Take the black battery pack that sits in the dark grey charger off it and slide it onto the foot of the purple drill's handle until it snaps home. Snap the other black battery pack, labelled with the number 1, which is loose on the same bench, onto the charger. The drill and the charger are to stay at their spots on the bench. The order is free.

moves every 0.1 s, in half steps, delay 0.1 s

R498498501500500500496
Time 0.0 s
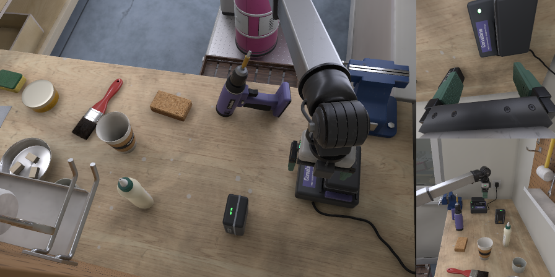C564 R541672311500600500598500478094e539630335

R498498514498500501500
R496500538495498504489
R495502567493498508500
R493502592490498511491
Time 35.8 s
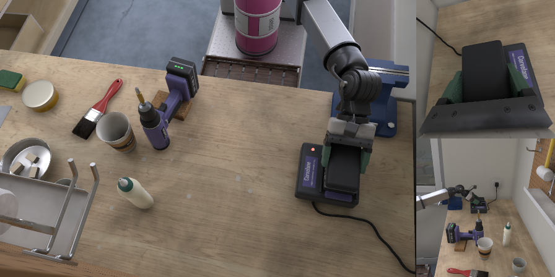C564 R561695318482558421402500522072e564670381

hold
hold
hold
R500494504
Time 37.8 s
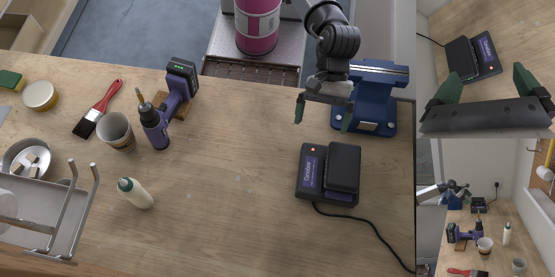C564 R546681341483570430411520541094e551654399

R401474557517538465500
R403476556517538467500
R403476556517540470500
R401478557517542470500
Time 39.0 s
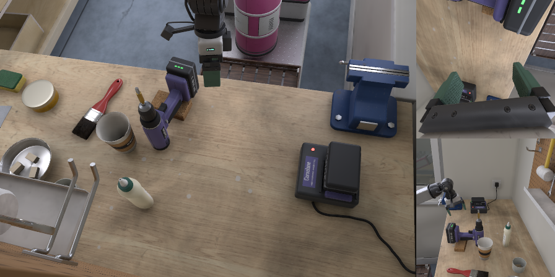C564 R483670376496597474500526597091e490632411

R410498543522542481500
R426508536519536484500
R443520525514528489500
R468530513509516496500
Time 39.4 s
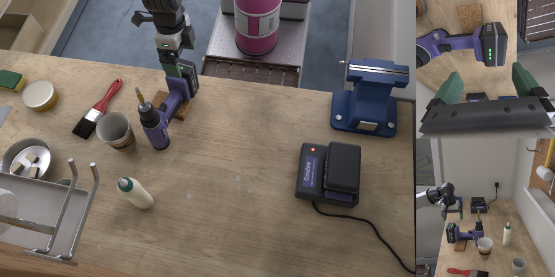C564 R464670385505599489532509594091e470631413

R488532503504506498500
R500520500
hold
hold
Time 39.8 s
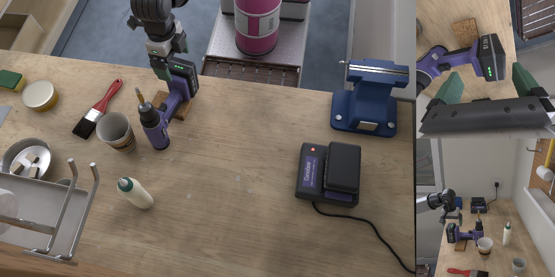C564 R460676387507599492539504592091e465636413

hold
hold
hold
hold
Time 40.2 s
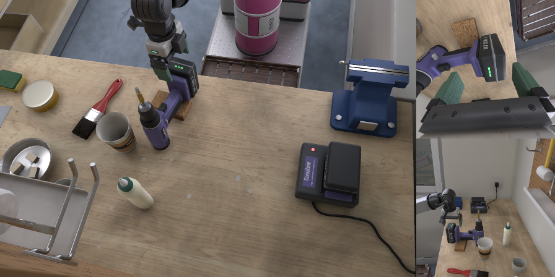C564 R460676387507599492539504592091e465636413

hold
R504520500503500501500
R508542503
R507556501503500501500
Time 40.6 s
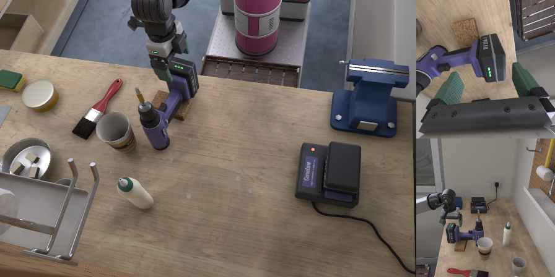C564 R460678387506600493539504592091e466638413

R504554500
R503546496
R502534499
R499518498
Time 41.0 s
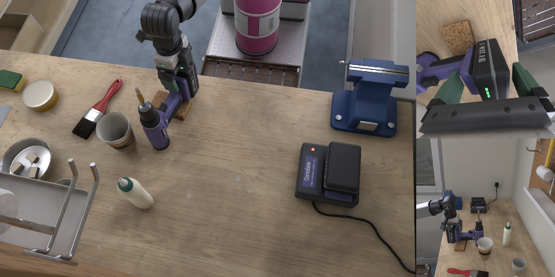C564 R462689387506600494539503592091e467648413

R500504500
hold
R500498500500500500460
R500498500500500500460
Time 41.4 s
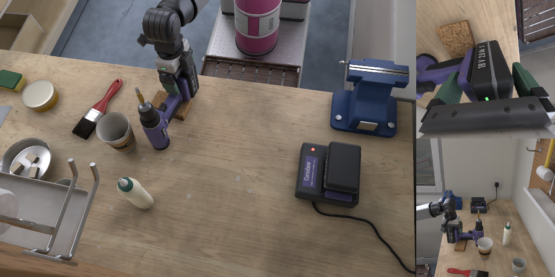C564 R462691387506600494539503592091e467650413

R500498500500500500460
R500498500500500500460
R500498500500500500460
R500498500502500499460
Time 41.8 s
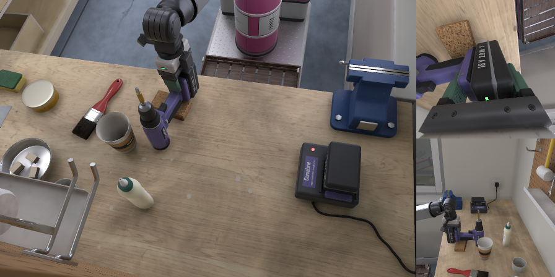C564 R462691387506600494539503592069e467650413

R500498500502500499460
hold
hold
hold
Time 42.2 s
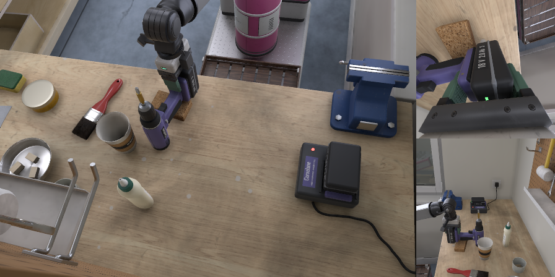C564 R462691387506600494539504592069e467650413

hold
hold
hold
hold
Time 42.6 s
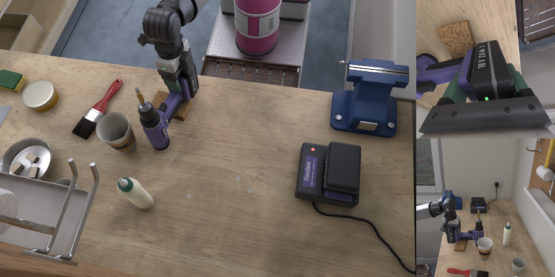C564 R462691387506600494539504592069e467650413

hold
hold
hold
hold
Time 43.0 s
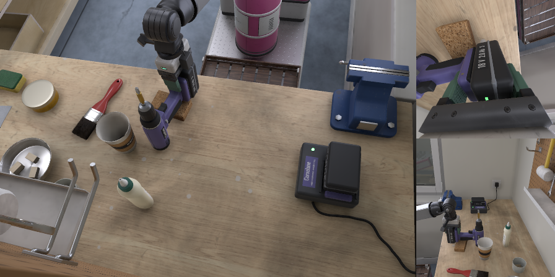C564 R462691387506600494539504592069e467650413

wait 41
R502496499
R505484496504502498500
R514468491505504497500
R534464484507510497500
R556470473503518496500
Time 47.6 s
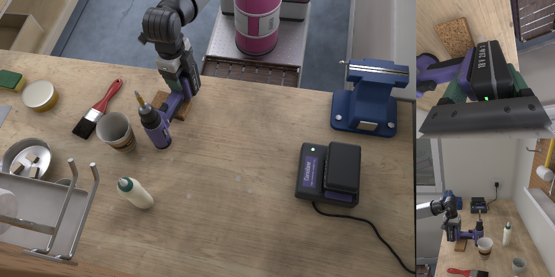C564 R464688386508600499542498591069e468648411

R573480472497524499500
R579486475494526501500
R583488478493526503500
R581488479493528503500
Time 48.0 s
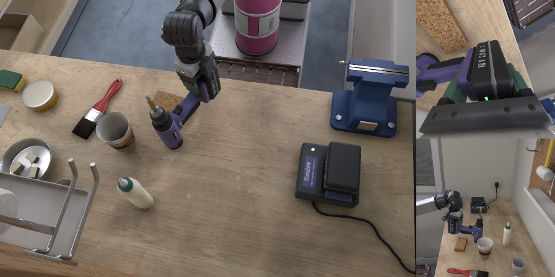C564 R479687381510600501558494581069e479646404

R578490478493528503500
R578490478493530503500
R578490478494530505500
R575490481494532505500
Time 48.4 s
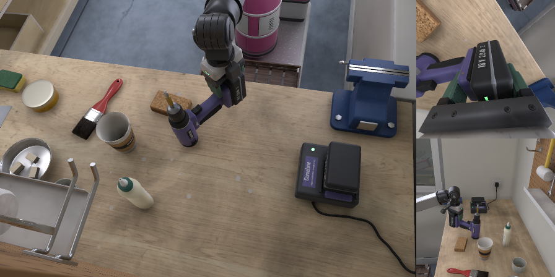C564 R497686376510600498575494566069e494646402

R574490482494534505500
R574488482495534504500
R570488484496536506500
R567490488495538509500
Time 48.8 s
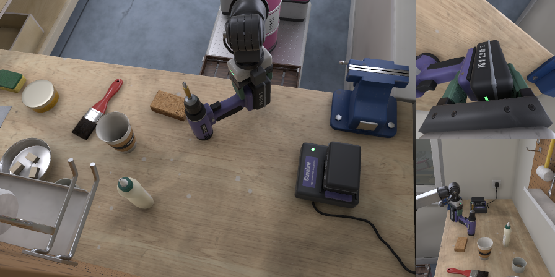C564 R513686373509600496589494545069e509646399

R566496490495538509500
R564500494495536513500
R557508499494534520500
R554516501495530527500
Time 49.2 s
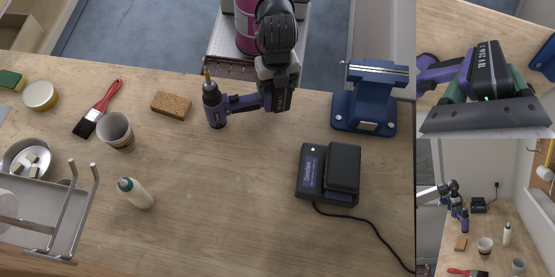C564 R528688371503600493599498517069e524646398

R541524502496522529500
R529524501497514526500
R514522502500508518500
R508518503501504511500
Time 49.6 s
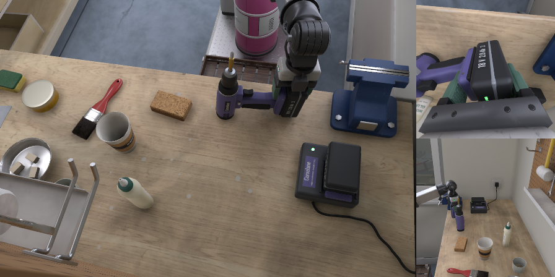C564 R536694371486599491599514502069e539652400

R503510501
hold
hold
R499506503500502500500
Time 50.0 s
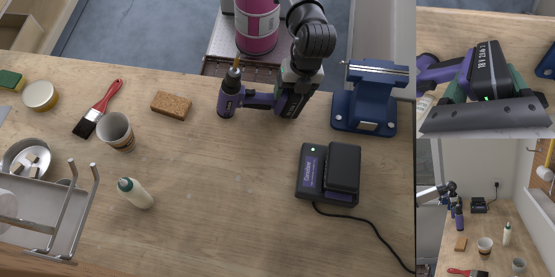C564 R536696371483598492598517501069e542654400

hold
hold
R500498500500500500500
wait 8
R500498500500500500525
hold
hold
hold
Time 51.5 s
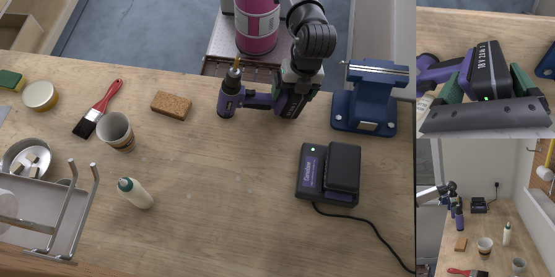C564 R537696371483598492598517501094e542654399

R500490500
R504472505500502500500
R508450507
R510430506
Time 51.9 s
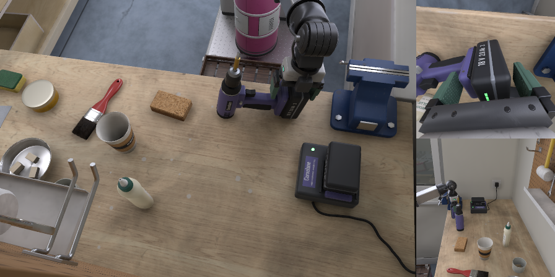C564 R537693371483598492598517500094e543652400

R509418505496500500500
R507414501491498500500
R502418499488498499500
R499424498488498499500
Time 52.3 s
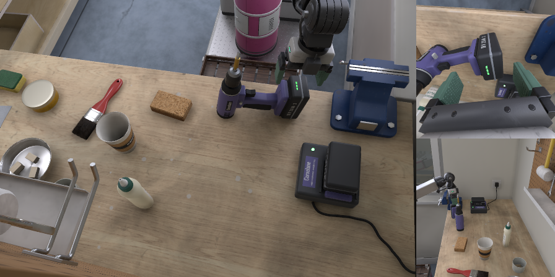C564 R539677373483598489598517500094e545638402

R498436496488500499500
R498450496491500500500
R497468499
R498486501497500499500
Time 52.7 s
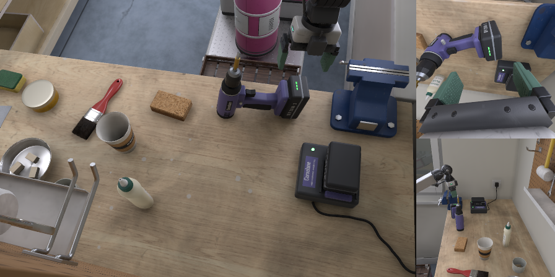C564 R539664372483597481599517499094e545627404

hold
hold
hold
hold
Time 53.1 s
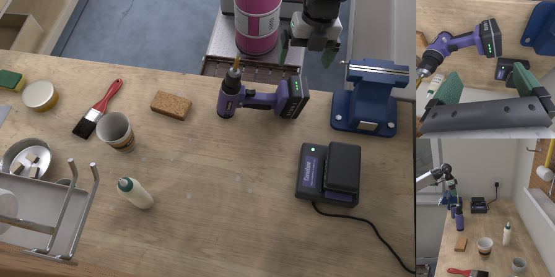C564 R539662372484597480599516499094e544625405

hold
R497498499
hold
hold
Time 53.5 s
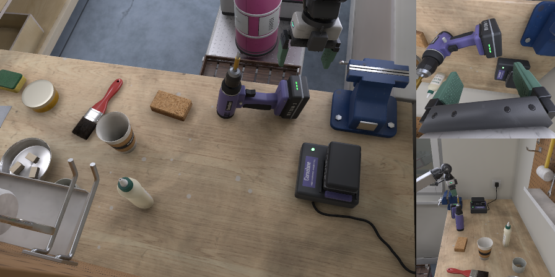C564 R539662372484597480599516499094e544625405

hold
hold
hold
hold
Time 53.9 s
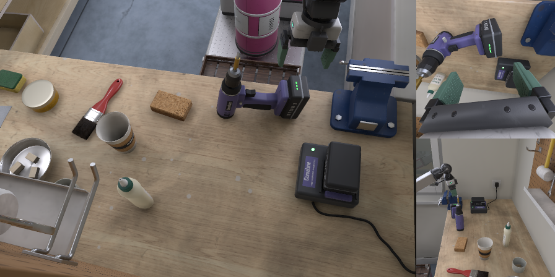C564 R539662372484597480599516499094e544625405

done
